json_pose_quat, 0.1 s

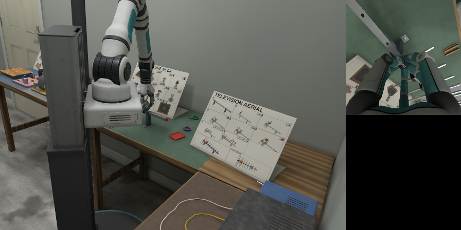R 242 409 100, 0 0 -100, -68 73 0, 15, tips 0 -11 145, 17 -6 145, 8 16 145, -7 16 144, -18 -6 146. Base. Camera 52 -974 676, 23 89 -40, 97 -22 7
{"arm": {"position": [0.242, 0.409, 0.100], "rotation": [0.001, -0.366, 0.931, 0.002], "gripper": 0.015, "thumb": [0.000, -0.011, 0.145], "index": [0.017, -0.006, 0.145], "middle": [0.008, 0.016, 0.145], "ring": [-0.007, 0.016, 0.144], "little": [-0.018, -0.006, 0.146]}, "base": [0.000, 0.000, 0.000]}

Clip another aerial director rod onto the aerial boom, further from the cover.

{"arm": {"position": [0.241, 0.407, 0.091], "rotation": [0.000, -0.366, 0.931, 0.000], "thumb": [0.000, 0.015, 0.126], "index": [-0.018, 0.006, 0.117], "middle": [-0.010, -0.013, 0.118], "ring": [0.009, -0.012, 0.120], "little": [0.018, 0.006, 0.117]}}
